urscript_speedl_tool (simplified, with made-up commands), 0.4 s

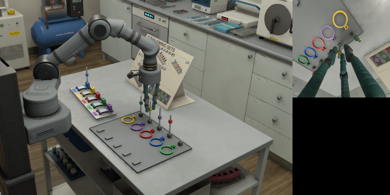R 33 863 1536, 1 100 0, -59 1 81, 28. Base. Camera 951, 1 47 88, 100 -2 0

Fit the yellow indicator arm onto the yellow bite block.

speedl(in_tool([0.000, 0.000, 0.000, 0.00, 0.00, 0.00]), a=5)
rq_move(231)
set_base([0.000, 0.000, 0.000])
